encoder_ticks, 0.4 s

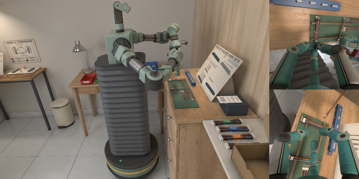R joints 58 55 -60 125 -107 71 -132, 416 -105 1068, 8 70 -71, 99 -12 0, 29, tips 0 -22 147, 20 11 146, -20 12 147. L joints 76 28 -61 115 -134 118 -12, 451 39 1117, 8 -32 -94, 56 -77 31, 0, tips 0 8 146, 5 -3 146, -7 -4 146. Torso joints 466. Base. Camera 228 -1411 1588, -9 89 -45, 99 5 -9
2713,2673,1370,3468,834,2859,550,29,0,-22,147,20,11,146,-20,12,147,2917,2364,1349,3357,519,3389,1913,0,0,8,146,5,-3,146,-7,-4,146,466,0,0,2048

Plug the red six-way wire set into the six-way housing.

2810,2480,1265,3414,671,2994,773,29,0,-23,147,20,11,146,-20,11,146,2994,2344,1280,3202,459,3529,2138,7,-1,-9,136,-8,10,135,9,11,133,466,0,0,2048
